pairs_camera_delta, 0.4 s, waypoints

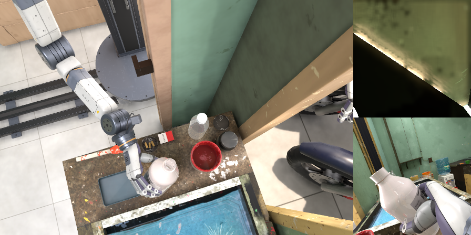R -48 188 911, 79 50 35, -25 79 -56, 74, tips 15 1 124, 20 90 125, 3 91 125, -13 93 122, -28 88 109. L 379 -53 719, -1 23 97, -30 -93 21, 96, tips 15 12 123, 21 -106 124, 4 -106 125, -13 -107 122, -28 -104 102. Camera 1092, 1 -23 -97

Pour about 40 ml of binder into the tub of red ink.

R: position x=+19 y=+9 z=-6 rotation rx=-11.1 ry=-13.6 rz=-0.2 grip=-15 thumb thumb_x=+1 thumb_y=+23 thumb_z=+0 index index_x=+0 index_y=-12 index_z=+0 middle middle_x=+1 middle_y=-8 middle_z=-1 ring ring_x=+0 ring_y=-3 ring_z=+0 little little_x=+0 little_y=-3 little_z=+1 | L: position x=+0 y=-1 z=+0
